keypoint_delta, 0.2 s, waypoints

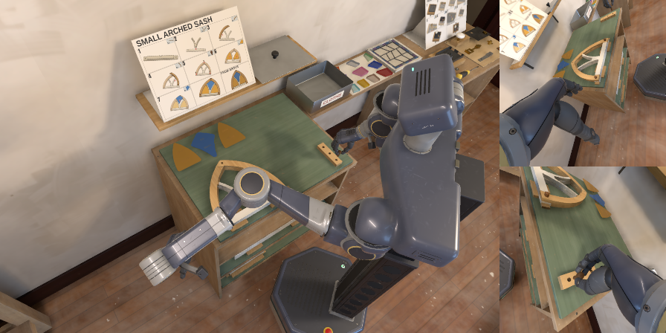R 457 1212 958, 0 100 0, -98 0 18, 8, tips 15 34 125, 24 57 126, 7 58 125, -10 41 60, -21 40 54. L -143 1035 390, 0 100 -1, -27 0 -96, 96, tips 15 12 123, 21 -106 124, 4 -106 125, -13 -107 122, -28 -104 102. Base. Camera 1314, 3 81 58, 100 -4 0

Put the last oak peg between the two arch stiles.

R500498500491501501507501498t500506498i500497499m500497498r500500500l501500501 B500500500
